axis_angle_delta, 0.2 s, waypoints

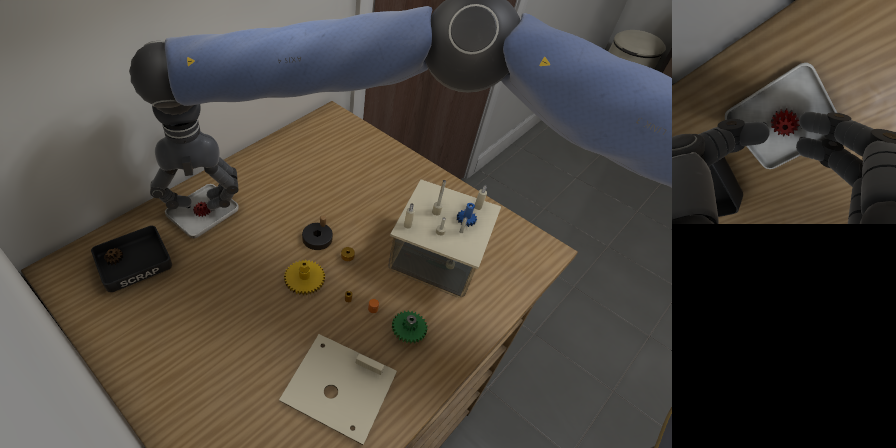R 1026 45 26, 1 0 -100, -63 -78 0, 29, tips 0 -27 159, 15 25 160, -15 25 160. Base. Camera 386 428 754, 41 -53 -74, -77 -63 3

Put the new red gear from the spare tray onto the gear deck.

position: 0.0 -0.1 -1.1; gripper: 2.9; thumb: 0.0 0.0 0.0; index: 0.0 0.0 0.0; middle: 0.0 0.0 0.0
base: 0.0 0.0 0.0
